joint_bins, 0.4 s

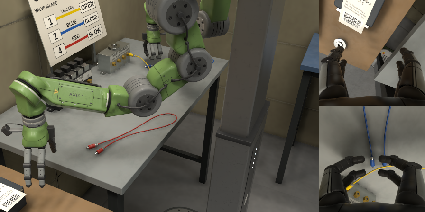R joints 36 6 42 51 137 124 -37, 463 -478 49, 0 1 -100, -74 67 0, 27, tips 19 -22 131, 18 22 131, -18 22 131, -18 -22 131. L joints 45 -22 66 66 55 -141 127, 351 464 106, 0 0 -100, 45 -89 0, 126, tips 18 74 147, 18 -74 147, -18 -74 147, -18 74 147. Torso joints 805. Base. Camera -302 1094 836, 35 -78 -52, -90 -43 3

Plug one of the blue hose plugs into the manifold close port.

128 131 120 125 134 116 122 55 128 128 128 128 128 128 128 128 128 128 128 128 128 128 128 128 128 128 128 255 128 128 128 128 128 128 128 128 128 128 128 128 128 128 128 128
